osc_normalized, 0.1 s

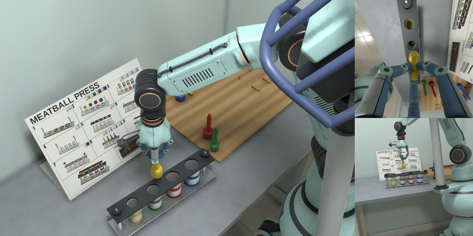R 385 238 232, 0 -1 -100, 60 -80 0, 10, tips 0 -12 146, 12 7 146, -11 6 146. Base. Camera -61 787 1128, 39 -57 -73, -83 -56 0

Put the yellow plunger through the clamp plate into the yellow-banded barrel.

[0.025, 0.134, -0.011, 0.000, 0.000, 0.000, 1.00, 0.000, 0.000, 0.000, 0.000, 0.000, 0.000, 0.000, 0.000, 0.000, 0.000, 0.000, 0.000]
